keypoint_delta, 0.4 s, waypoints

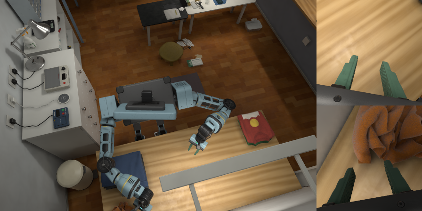R -125 1542 -20, -22 88 -41, -83 5 56, 52. L 228 1456 357, -29 87 -41, -81 1 59, 41. Base. Camera 2414, 0 90 44, 100 1 0

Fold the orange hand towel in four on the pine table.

R521522490479490486491495501 L500500500 B500500500
